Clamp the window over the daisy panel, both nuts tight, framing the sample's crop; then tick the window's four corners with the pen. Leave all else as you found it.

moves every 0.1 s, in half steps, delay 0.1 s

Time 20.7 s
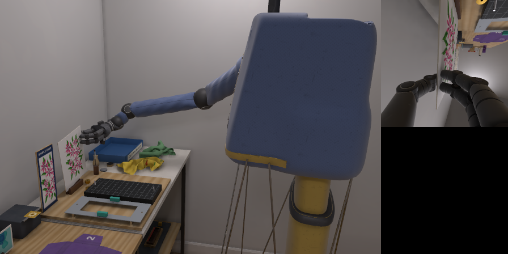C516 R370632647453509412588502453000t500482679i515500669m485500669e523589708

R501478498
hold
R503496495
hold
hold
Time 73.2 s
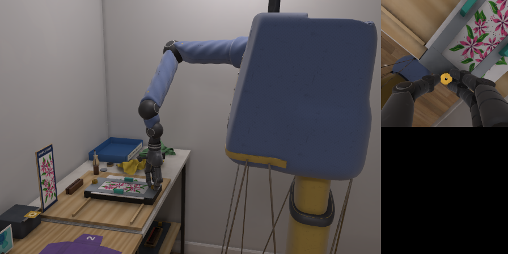C516 R463674611500600500456500590016t500480676i515520678m485517677e482527698

R501498498
hold
hold
hold
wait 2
R503496497500504500500
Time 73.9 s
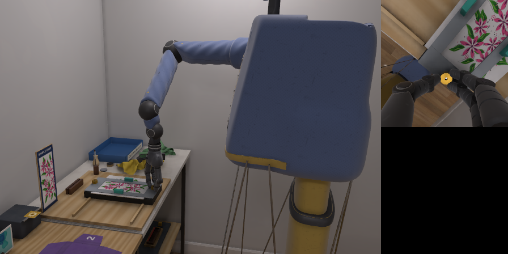C516 R463675611500600500456500590016t500480676i515520678m485517677e482527698

R503496497500528500500
R501498496500554500500
R501496496500576500500
R501496496500590500500e511520511
R499498496500596500500
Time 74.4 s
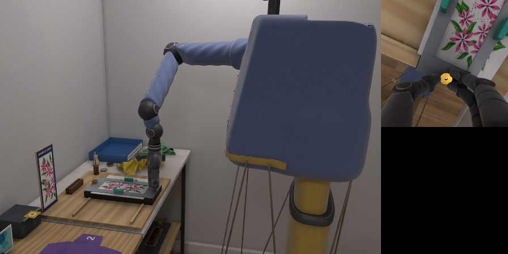C516 R463675610500600500491500600016t500480676i515520678m485517677e483530699

R499498496500596500500
R499496498500596500500e514520513
R499498498498596501500
R499498498500596500500e514520513
R500496500500596500500
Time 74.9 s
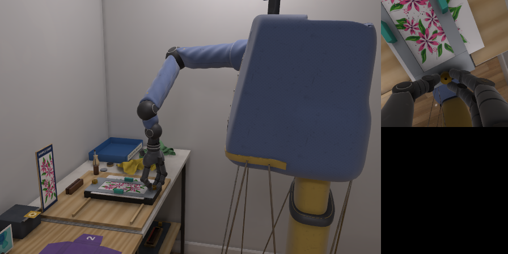C516 R462675610500600500574500568015t500480676i515519678m485516677e486536701

R498498499500596500500m500496499
R498498501500598500500e516520512
R501496502500598500500
R501498502500596500500e516516512
R501498502501596502500
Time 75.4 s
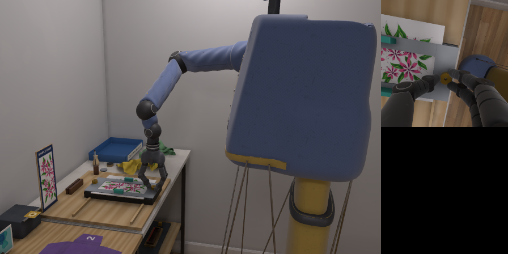C516 R462675611501600500598500482015t500480676i515518678m485517677e489541703

R500496500501596502500
R501498502500596500500m500493498e518520514
R501498502500596500500
R502498501500596500500e515516510
R502498501500596500500
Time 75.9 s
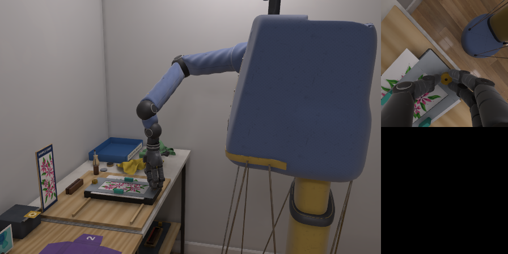C516 R462675612500600500545500411015t500481676i515519678m485518678e493546705

R502498501500596500500
R502498501501594502500e515514508
R502498501501594502500
R502498501500594500500
R502498501500592500500e512514507
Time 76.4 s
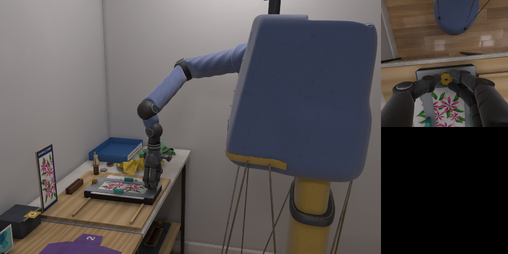C516 R462675612500600500457500409015t500481676i515519678m485518678e496551707

R502498501500590500500
R502498499500580500500e499488502
R502498501500564500500e489470497
R502498501502538499500
hold
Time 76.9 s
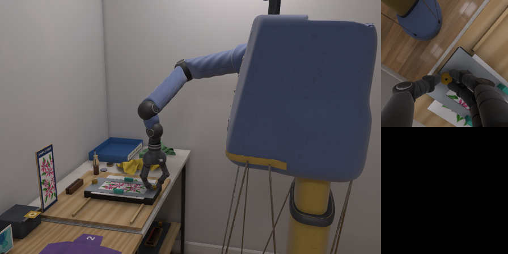C516 R463675611500600500406500465015t500481675i515519678m485518678e495550707

hold
R497496488500482500500t500507498i500492497m500494498
R493494475500466500500t500503499i500496499m500497499
R492494465500460500500t500500499i500501500m500501500
R492496456500460500500t500501499i500505501m500503500
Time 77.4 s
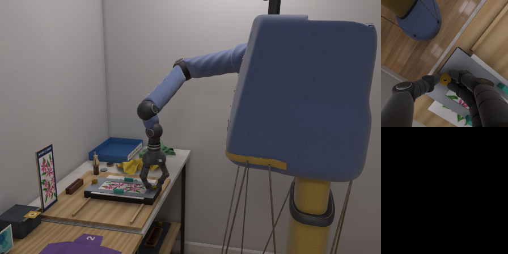C516 R462675610500600500408500460016t500478677i515516677m485517678e493550705

R492496455501460502500t500502498i500507501m500504500
R488496456501458502500t500503498i500507501m500505500e472498474
R483498459500458500500t500495498i500511500m500512500e469494471
R478498466500458500500t500482499i500518500m500519500e472492472
R479498475500458500500t500483501m500517500e478492479
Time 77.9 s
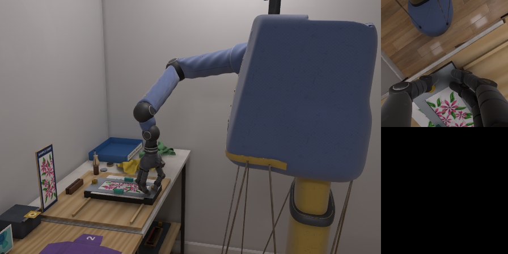C516 R460675600500600500427500432025t500475676i515523678m485522678e484550697

R477498485500460500500t500490501e486492487
R480496501500462500500t500496501i500504500e498490501
R486496516500460500500t500496501e507486511
R497498528501460502500e516484522
R511500534501460502500t500495501
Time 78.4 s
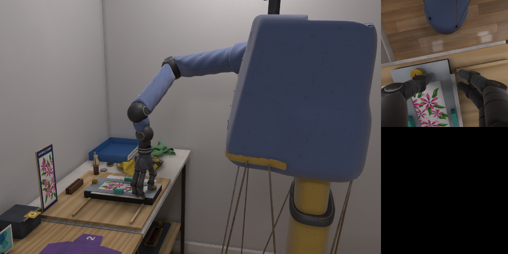C516 R454675598500600500461500408057t500461676i515540678m485540678e480546693

R528500534500460500500t500493501
R543498528500460500500t500492501
R554498516502460499500t500493501
R559498505502462499500
R553498490500462500500t500501500e508498506
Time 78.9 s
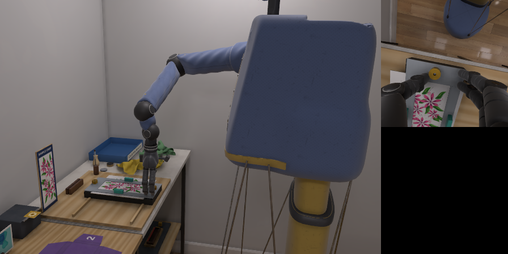C516 R461675606500600500498500400063t500454677i515540678m485541678e486544700

R546498477500462500500t500503499
R533498468502462499500t500504499
R522500465502462499500
R506498467499460498500t500504500
R493498473499460498500
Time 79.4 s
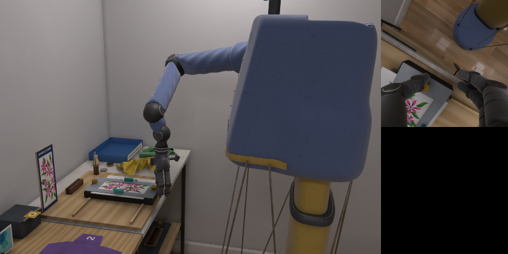C516 R472675601500600500531500405062t500455677i515540678m485541678e484544697

R481498484500460500500t500501500e486488487
R475498499500460500500t500499500
R473496516500462500500
R479496531501462502500t500497500
R491498544501460502500t500494501
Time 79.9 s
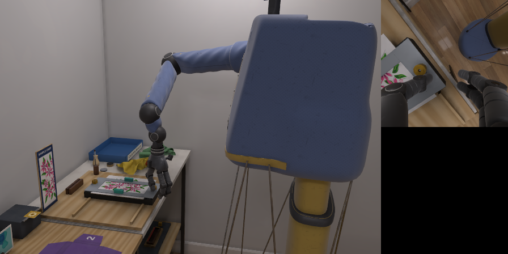C516 R468675597501600500564500423056t500462676i515540678m485541678e480542694

R502498553502462499500t500492501
R518500557502464499500t500491501e538478541
R532502549500464500500t500497501e542486540
R541498535500462500500
R543496521502462499500t500502500
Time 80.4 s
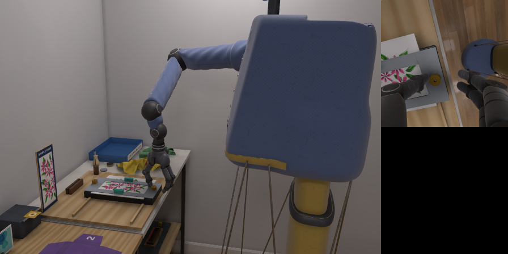C516 R469675611500600500590500456063t500454677i515540678m485541678e489537704

R541496505502462499500t500504499
R535498492502462499500
R524500483502462499500
R512498474500460500500t500502500e483496484
R495498474500460500500
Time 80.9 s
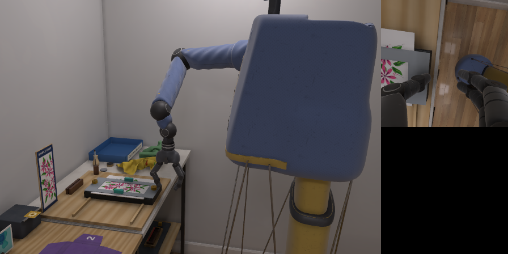C516 R479675613500600501600500491059t500458676i515540678m485541678e491537706

R482498478500460500500
R470498489500462500500
R461498500500462500500t500496501
R457496516500462500500t500494501
R455496531502462501500t500491501
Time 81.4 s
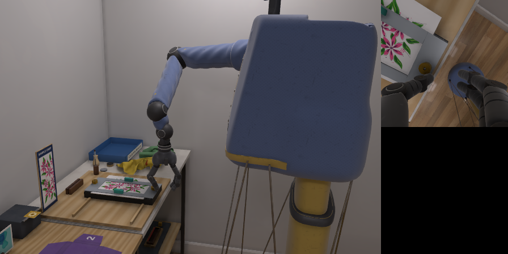C516 R475675609500600500597500525053t500464675i515540678m485541678e486535702

R462498550502464501500t500492501e523476525
R477500554500464500500t500498501e531474531
R497498551500464500500e535482530
R508496544502462501500t500502500e545508537
R519498532502462501500t500503499e550524540
